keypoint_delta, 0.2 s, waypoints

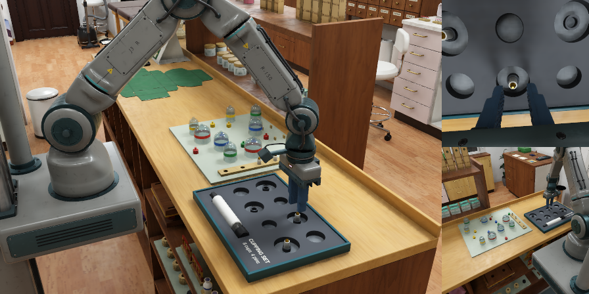R 171 586 887, 1 100 -1, -37 1 93, 28. Base. Camera 649, -1 44 90, 100 2 0

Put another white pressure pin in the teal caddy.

R480470580500500500500500500 B500500500
